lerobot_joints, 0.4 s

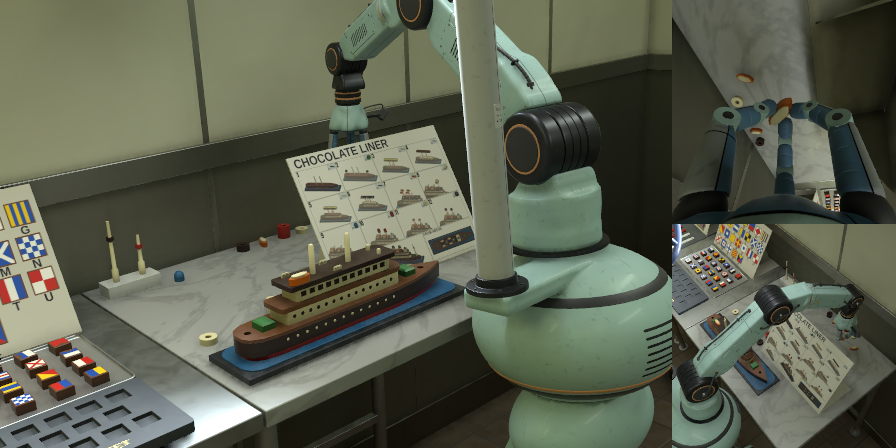R joints 10 42 69 2 62 -146, 610 -103 1000, 2 1 -100, -71 70 -1, 14, tips 0 -18 147, 12 9 144, -10 8 144. Torso joints 304. Base. Camera -776 1048 1430, 75 -59 -30, -63 -77 -6
{"j1.pos": 9.7, "j2.pos": 42.2, "j3.pos": 69.0, "j4.pos": 1.7, "j5.pos": 62.0, "j6.pos": -146.0, "grip.pos": 10, "thumb_x.pos": 0.0, "thumb_y.pos": -18.1, "thumb_z.pos": 147.0, "index_x.pos": 11.6, "index_y.pos": 8.5, "index_z.pos": 144.1, "middle_x.pos": -9.7, "middle_y.pos": 7.5, "middle_z.pos": 144.2, "t1.pos": 303.6, "forward.pos": 0.0, "left.pos": 0.0, "turn_left.pos": 0.0}

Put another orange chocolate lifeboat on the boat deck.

{"j1.pos": 6.1, "j2.pos": 27.9, "j3.pos": 79.6, "j4.pos": 1.3, "j5.pos": 65.3, "j6.pos": -149.7, "grip.pos": 0, "thumb_x.pos": 0.0, "thumb_y.pos": -4.1, "thumb_z.pos": 140.0, "index_x.pos": 10.6, "index_y.pos": -1.5, "index_z.pos": 142.1, "middle_x.pos": -11.8, "middle_y.pos": -1.5, "middle_z.pos": 143.2, "t1.pos": 303.6, "forward.pos": 0.0, "left.pos": 0.0, "turn_left.pos": 0.0}
